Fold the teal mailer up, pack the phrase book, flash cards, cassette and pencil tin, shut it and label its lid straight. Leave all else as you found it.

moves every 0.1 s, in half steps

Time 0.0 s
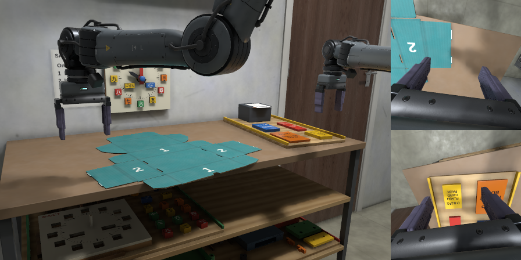C513 R624546535500600500412500452094e646500448 L435547437500600500412500452094e510494388

hold
R500494500 L500494500
R500482500e500482500 L500482500e500482500
R500466500e500464500 L500466500e500464500
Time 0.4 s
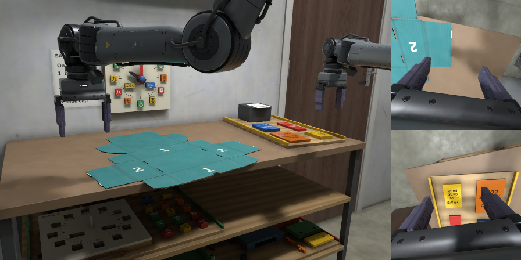C513 R624543535500600500412500452094e646499448 L435544437500600500412500452094e511493389

R499454502e500456500 L499452502e500456500
R500450500e499458502 L500450500e500458500
R500454500e499458502 L500454500e500458500
R500458500e500458500 L500458500e500458500
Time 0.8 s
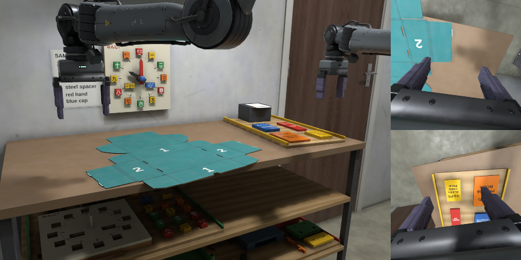C513 R624533535500600500412500452094e645489448 L435534437500600500412500452094e511483389

R500458500e500458500 L500460500e500458500
R500462500e500458500 L500464500e500458500
R500476500e501462498 L500476500e498462499
hold
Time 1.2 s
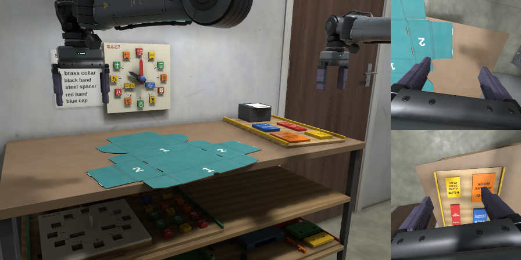C513 R624526536500600500412500452094e645480448 L435527437500600500412500452094e511474389

hold
hold
hold
hold
L500498500 B501501500
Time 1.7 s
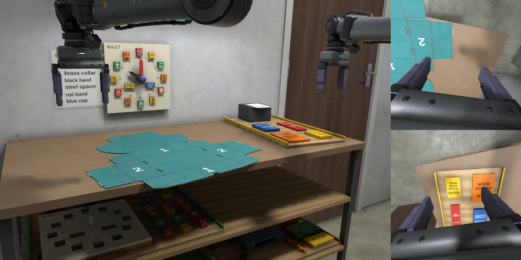C513 R624526535500600500412500452094e646480448 L435527437500600500412500452094e510474388

B507504502
B516509504
B527515507
B536520510
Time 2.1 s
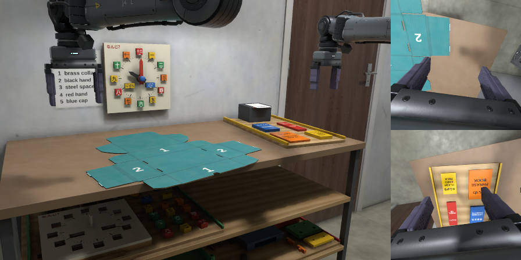C513 R616526539500600500413500451094e638480452 L428527439500600500413500451094e504474391

B544525512
B549529513
B553531514
B556532514
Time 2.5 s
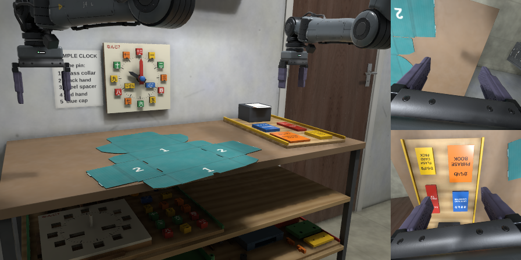C513 R589526552500600500415500448094e615480466 L405527445500600500415500448094e483474400

B556532514
B554530514
R501500498 B550528514
B544526512
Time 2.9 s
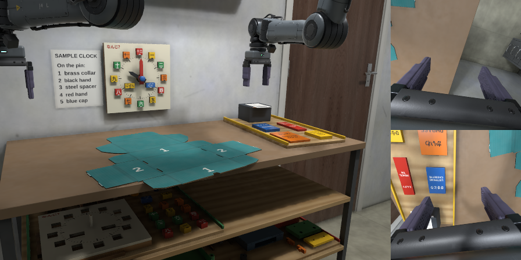C513 R558526566500600500417500444094e588480481 L379527451500600500417500444094e460474409

B537522510
B529516508
B519510505
B509505502
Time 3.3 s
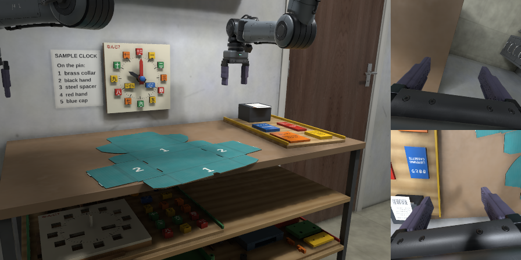C513 R541526574500600500418500442094e573480489 L364527453500600500418500442094e446474414

hold
hold
hold
hold
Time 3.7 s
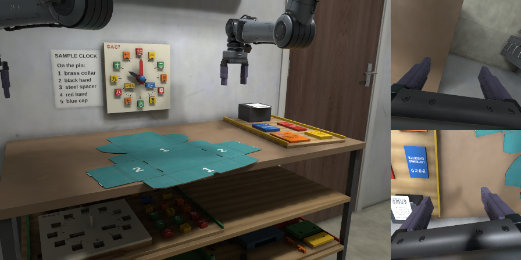C513 R541526573500600500418500442094e572480489 L364527453500600500418500442094e446474414

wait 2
R500500500500500500460 L500500500500500500460
R500500500500500500460 L500500500500500500460
R500500500500500500460 L500500500500500500460
hold
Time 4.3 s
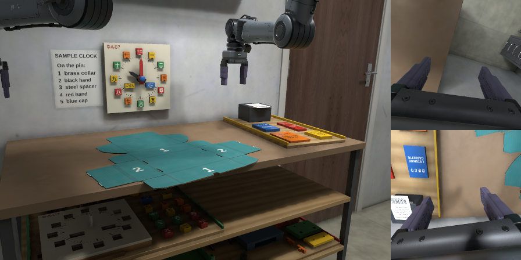C513 R540526573500600500418500442084e572480489 L364527453500600500418500442094e445474414

R500500500500500500460
R500500500500500500460 L500500500500500500460
R500500500500500500460 L500500500500500500460
R500500500500500500460 L500500500500500500460
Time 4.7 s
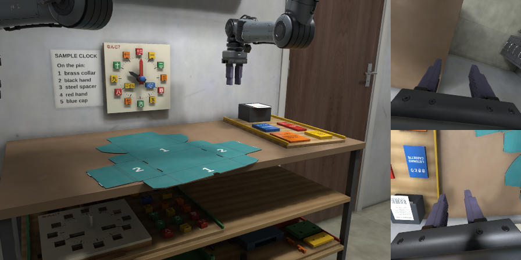C513 R540526573500600500418500442027e572480489 L364527453500600500418500442054e445474414

L500500500500500500460
L500500500500500500460
L500500500500500500460
hold
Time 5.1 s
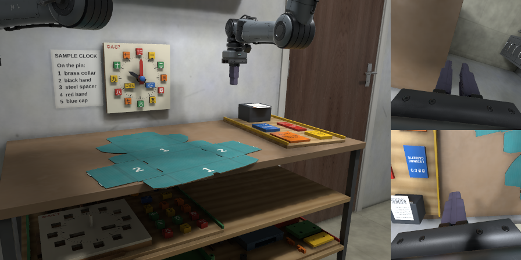C513 R540526573500600500418500442000e572480489 L364527453500600500418500442014e445474414

hold
hold
hold
hold
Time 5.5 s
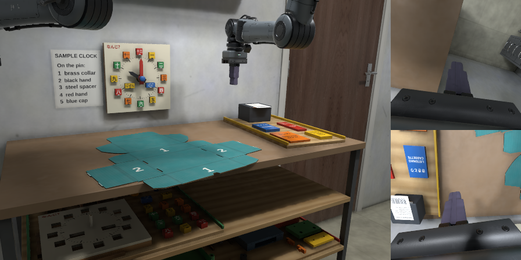C513 R540526573500600500418500442000e572480489 L364527453500600500418500442000e445474414

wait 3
L500500503
L505504506498500503500
L511508513495498507500
L518512520496498509500
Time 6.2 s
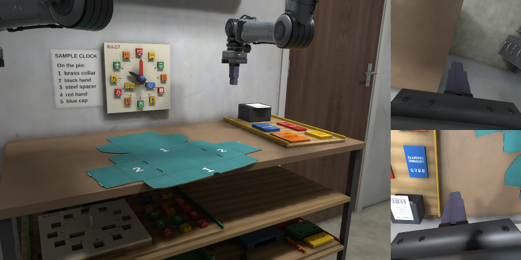C513 R540526573500600500418500442000e572480489 L365528455498600498419497442000e446474413

L525516527497498510500
L536522533497498510500e509506484
L547528538497498510500e508506481
L560532540500498510500e515510479
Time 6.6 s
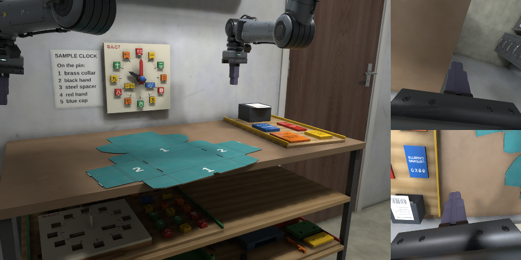C513 R540526573500600500418500442000e572480489 L373532462489599495420489441000e449476409

L577538543503500507500e519512477
L591542541505500503500e519510477
L602544536506500499500e520508475
L613548527505500496500e522508476
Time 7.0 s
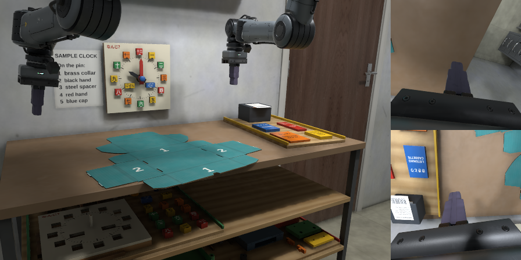C513 R540526573500600500418500442000e572480489 L392541471486599498421487440000e453478404

L619546519506500492500e522508476
L617542508505500489500e521508478
L613538500502498487500e518506481
L605534491499498487500e517506483
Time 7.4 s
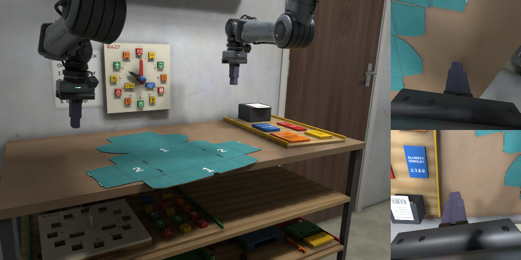C513 R540526573500600500418500442000e572480489 L418551473492600501421494439000e457480398

L591526489501500488500e513504485
L570520488500500490500e511504488
L546512491499500492500e508502496
L525506496e506500499
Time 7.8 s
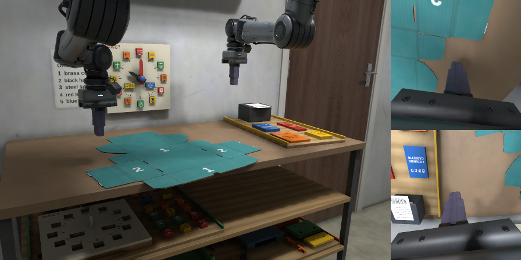C513 R541526573500600500418500442000e572480489 L433555470499600500421499439000e459480395

Le503500500
L501500498
hold
hold
hold
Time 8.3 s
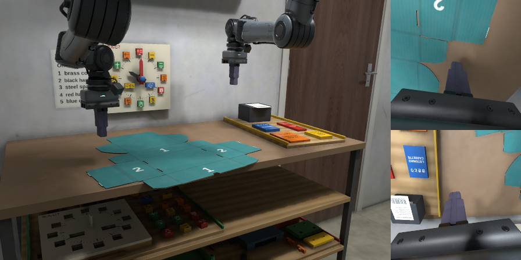C513 R540526573500600500418500442000e572480489 L435555470500600500421500439000e460480395

R497504498501500498500
R489514492502500497500
R479526485503500495500
R470536474506498495500
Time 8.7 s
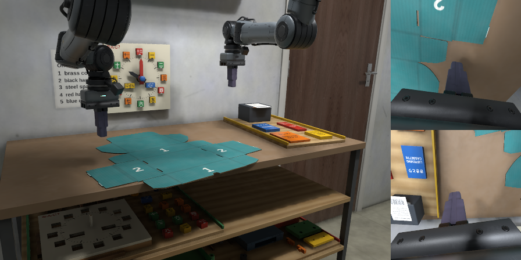C513 R538529572502600502418503442000e574480488 L435555470500600500421500439000e460480395

R459548461508498496500
R451556445507498497500e514506480
R450562430503496500500e513504482
R450564415500496503500e518504481
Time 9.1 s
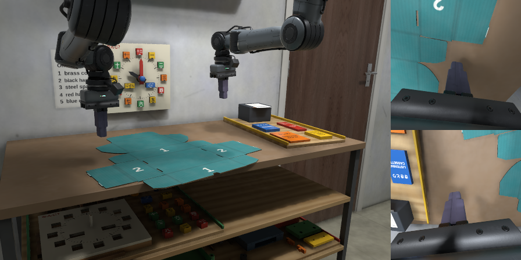C513 R528541561505600506420508441000e578481485 L435555470500600500421500439000e460480395

R457562405497498505500e520504480
R466554407493498507500e517504480
R474546415491498506500e513502482
R483532434492498504500e509502487
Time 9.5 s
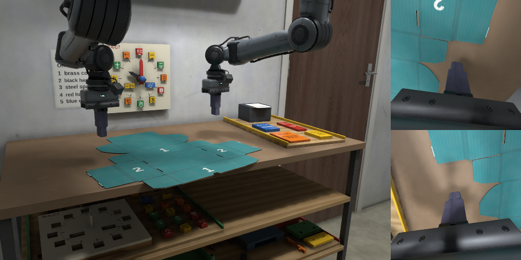C513 R520553541502600503421503439000e582482481 L435555470500600500421500439000e460480395

R490518459495500504500e506502492
R497508483
hold
R500500500
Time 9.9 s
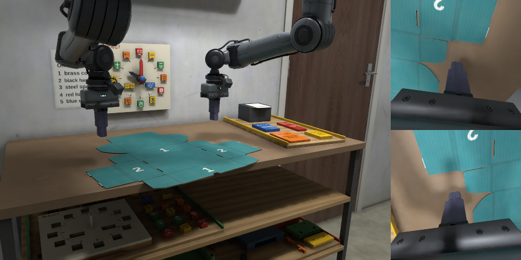C513 R519555535500600500421500439000e583482480 L435555470500600500421500439000e460480395

hold
R500502500 L500502500
R495528497 L505528503500498500500
R489562495497498500500 L507562507
R489578495 L508580506
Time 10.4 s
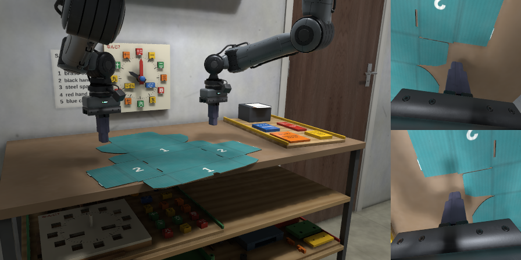C513 R518562534500600499421500439000e583482483 L436562471500600500421500439000e456479395

R491576496 L507578507
R493558495 L507560505
R497538498 L503538502
R498524499 L502522501
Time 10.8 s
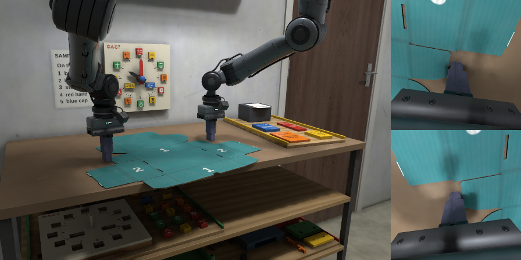C513 R516575534500600499421499439000e581480489 L437576472500600500421500439000e453478398

R500516500 L500514503
L500510500
hold
R500508500500500500500
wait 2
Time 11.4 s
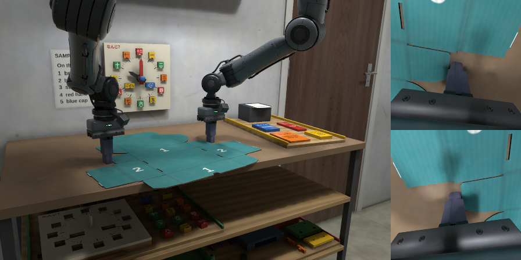C513 R516577533500600500421500438000e581480490 L437577472500600500421500438000e452478398

R495506497 L505506503
R489504492 L511504508
R487502491 L513502509
hold
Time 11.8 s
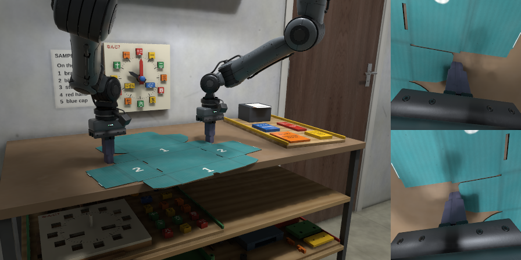C513 R515577533501600500421500439000e581480489 L438577473499600499421499438000e453479399

R492494494 L507494505501500498500
R492484494 L507484505
R490472493 L510472507
R490468490 L511468508
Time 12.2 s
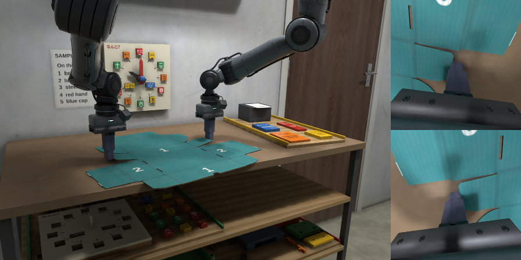C513 R515572533501600500421501439000e581481488 L438572473499600499421499438000e454479398

R488472489 L513472509
R488480489 L511480508
R502510501 L498512499
R520546514 L482546484
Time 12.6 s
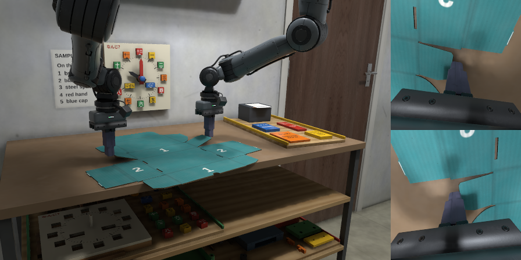C513 R515572533500600500421500439000e582481487 L438572473500600500421500438000e454479397

R511544508 L490544490
R492518494 L508518506
R482492487493500510500 L517492514510500490500
R487474491484500523500 L513474512518500478500e505502486
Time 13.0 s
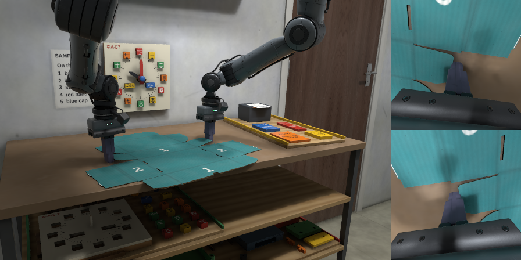C513 R515575533495600496421494439000e580481488 L438575473505600504421506438000e454479398

R482462484476500530500e490506476 L520462514523500472500e507502487
R473456479476498530500 L528456520524500470500
R464458472481498526500 L537458527519500474500
R458466463486500520500 L546464533514500480500
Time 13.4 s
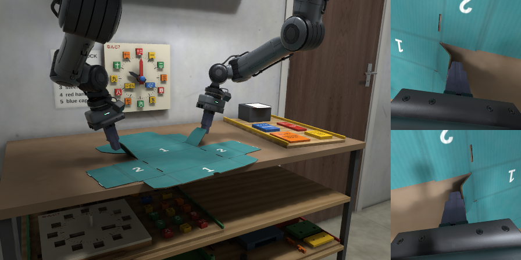C513 R509566528476595481425469441000e577482483 L444566478524595518425530441000e455479396

R456476461496500502500 L548474536503500495500
R452486464509500487500 L548486536492500511500
R452502464515500479500 L548502536483500520500
R457516464517500476500 L546516535480500525500
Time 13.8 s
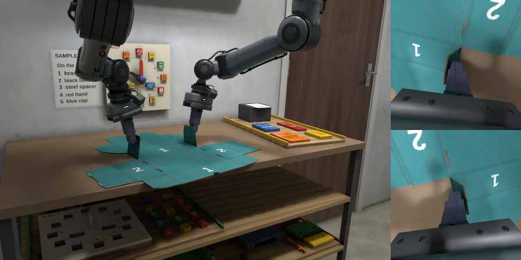C513 R499564520485598488423481439000e574482480 L454564485515598511423519439000e460481401

R462526470520500475500 L540528531480500525500
R470534476520500475500 L530534524483500524500
R482538484514500483500 L520538514487500518500
R487538488 L513536509
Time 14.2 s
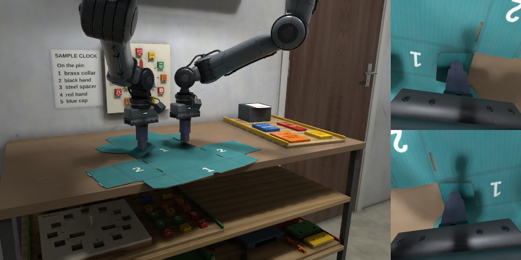C513 R493572516500600500421500438000e569480486 L460572490500600500421500438000e460480410

R493526493 L508524506
R496506495 L503508502
R493466493 L508466506
R488424489 L513422509
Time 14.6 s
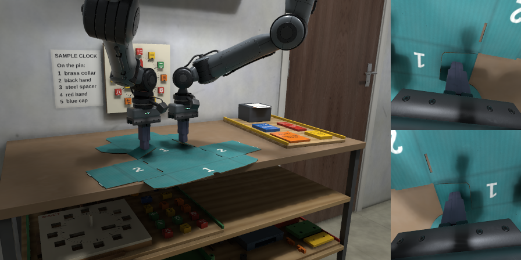C513 R491568514500600500421500438000e568480486 L462568492500600500421500438000e461480412

R512408504 L494408491
R545416523 L469418461
R578446514 L469446426
R597472488 L486474402
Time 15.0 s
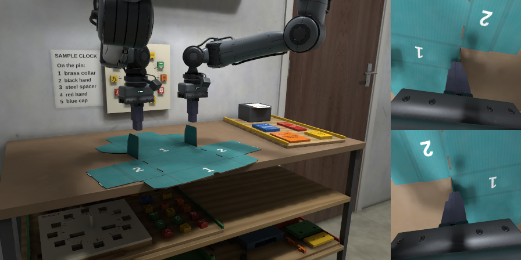C513 R502553516499600500421499438000e577483477 L458553481500600501421501438000e469482401

R604492464 L507494390
R603504456 L517502390e518492400
R601508454 L519506391e503484396
R600506453 L521506392e494476395
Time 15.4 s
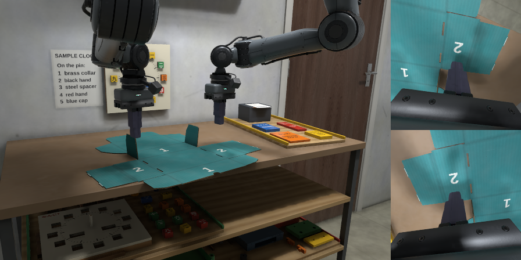C513 R524553506500600500421500438000e596481464 L461553457500600500421500438000e474481379

R599506450 L525508390
R599508450 L523508391
R598508452e595460477 L522506393
R597506454e594454489 L522506397
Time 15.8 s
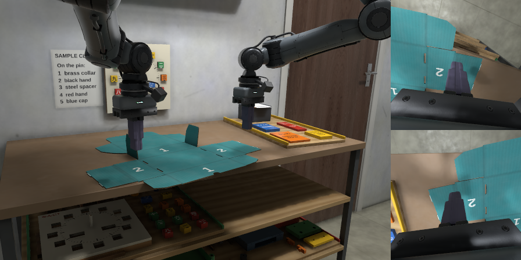C513 R546555496500600500421500438000e617474456 L466555434500600500421500438000e468471356

R564504469e564464496 L516504430
R524502487e523486499 L505502472
hold
hold
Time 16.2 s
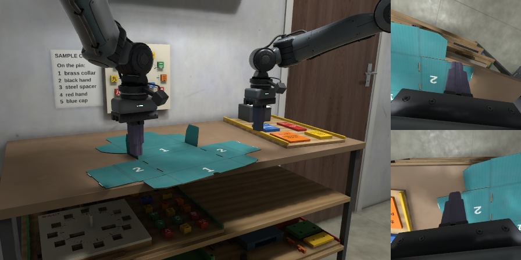C513 R552555493500600500421500438000e625470456 L467555428500600500421500438000e462465348

hold
hold
R494538498 L505538506
R492576494 L511576508
